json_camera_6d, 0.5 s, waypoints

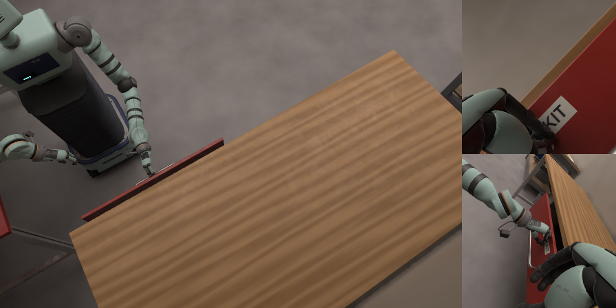R -646 30 1284, 4 39 92, 100 -4 -2, 26, tips 13 20 104, 17 59 105, 3 58 105. L -340 102 1406, 36 88 30, -26 -22 94, 0, tips 12 -32 103, 18 -39 105, 4 -37 103. Base. Camera 1424, -3 -40 -92
{"right": {"position": [-0.646, 0.030, 1.284], "rotation": [-0.028, -0.919, 0.394, 0.999, -0.040, -0.023], "gripper": 0.026, "thumb": [0.013, 0.020, 0.104], "index": [0.017, 0.059, 0.105], "middle": [0.003, 0.058, 0.105]}, "left": {"position": [-0.340, 0.102, 1.406], "rotation": [-0.897, 0.415, -0.149, -0.258, -0.219, 0.941], "gripper": 0.000, "thumb": [0.012, -0.032, 0.103], "index": [0.018, -0.039, 0.105], "middle": [0.004, -0.037, 0.103]}, "base": [0.000, 0.000, 0.000]}

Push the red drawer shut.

{"right": {"position": [-0.645, 0.030, 1.284], "rotation": [-0.028, -0.919, 0.394, 0.999, -0.040, -0.023], "gripper": 0.026, "thumb": [0.013, 0.020, 0.105], "index": [0.017, 0.059, 0.105], "middle": [0.003, 0.058, 0.105]}, "left": {"position": [-0.321, 0.128, 1.395], "rotation": [-0.894, 0.422, -0.152, -0.263, -0.218, 0.940], "gripper": 0.000, "thumb": [0.013, -0.035, 0.102], "index": [0.019, -0.041, 0.105], "middle": [0.003, -0.041, 0.104]}, "base": [0.000, 0.000, 0.000]}
